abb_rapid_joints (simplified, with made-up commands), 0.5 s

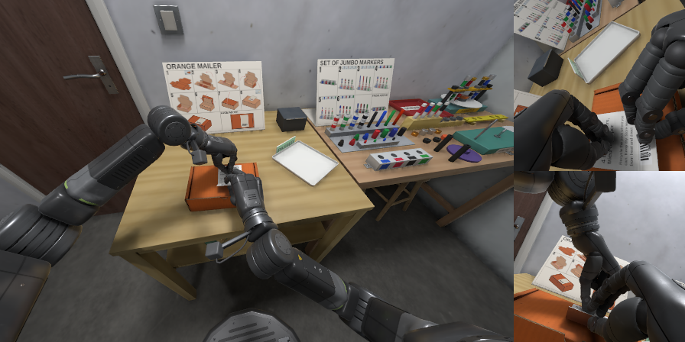R joints 23 16 -48 133 -40 -62 60, 477 -21 894, 77 27 -57, 61 -9 78, 2, tips 13 36 125, 23 53 125, 7 53 124, -10 43 56, -22 41 51. L joints 80 21 -60 89 74 -72 -7, 550 -18 879, 5 -4 -100, -39 92 -5, 0, tips 15 -43 124, 24 -49 125, 6 -50 125, -10 -41 62, -21 -39 57. Torso joints 184. Base. Head -12 36. Camera 156 -18 1268, 68 -17 -71, -21 -98 3
T_ROB_R: MoveAbsJ [23.0,15.8,-47.6,133.3,-39.8,-61.8,60.2], v10, fine, tool0;
T_ROB_R: g_MoveTo 2.5;
T_ROB_R: Set_thumb [12.7,35.7,124.9];
T_ROB_R: Set_index [22.8,53.1,124.9];
T_ROB_R: Set_middle [6.7,53.3,124.2];
T_ROB_R: Set_ring [-10.0,43.1,55.9];
T_ROB_R: Set_little [-21.7,41.4,51.2];
T_ROB_L: MoveAbsJ [80.2,21.1,-59.8,89.3,73.9,-71.8,-7.5], v10, fine, tool0;
T_ROB_L: g_MoveTo 0.0;
T_ROB_L: Set_thumb [15.3,-43.2,123.5];
T_ROB_L: Set_index [24.4,-49.2,125.4];
T_ROB_L: Set_middle [6.2,-50.4,124.9];
T_ROB_L: Set_ring [-10.1,-40.8,62.3];
T_ROB_L: Set_little [-21.2,-39.3,56.6];
Set_torso [184.1];
Set_base [0.0,0.0,0.0];
Set_head [-12.2,36.5];

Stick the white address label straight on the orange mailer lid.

T_ROB_R: MoveAbsJ [31.5,10.0,-48.3,140.4,-25.1,-89.3,48.3], v80, fine, tool0;
T_ROB_R: g_MoveTo 38.6;
T_ROB_R: Set_thumb [16.9,17.0,122.8];
T_ROB_R: Set_index [23.8,74.0,124.8];
T_ROB_R: Set_middle [6.7,74.4,125.1];
T_ROB_R: Set_ring [-10.0,40.4,62.8];
T_ROB_R: Set_little [-21.7,39.4,56.2];
T_ROB_L: MoveAbsJ [79.4,21.3,-60.2,89.1,73.8,-71.4,-8.3], v20, fine, tool0;
T_ROB_L: g_MoveTo 0.5;
T_ROB_L: Set_thumb [16.0,-48.5,121.9];
T_ROB_L: Set_index [22.8,-46.5,124.5];
T_ROB_L: Set_middle [6.0,-47.7,123.8];
T_ROB_L: Set_ring [-10.3,-40.9,62.4];
T_ROB_L: Set_little [-20.6,-39.3,56.7];
Set_base [-0.1,0.0,0.0];
Set_head [-12.1,36.5];
